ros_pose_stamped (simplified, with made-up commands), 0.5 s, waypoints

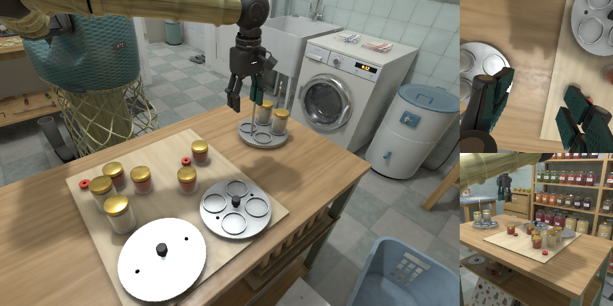R 856 -70 218, 3 -1 -100, -40 -92 -1, 65. Base. Camera 1171 -624 565, -41 64 -65, 82 57 3
pose: {position: {x: 0.8556, y: -0.0695, z: 0.2180}, orientation: {x: -0.979, y: 0.204, z: -0.017, w: 0.000}}
gripper: {position: 0.0655}
base: {forward: 0.0000, left: 0.0000, turn_left: 0.000}

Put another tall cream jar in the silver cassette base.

pose: {position: {x: 0.8127, y: -0.2557, z: 0.1764}, orientation: {x: -0.980, y: 0.195, z: -0.032, w: -0.005}}
base: {forward: 0.0001, left: 0.0000, turn_left: 0.000}
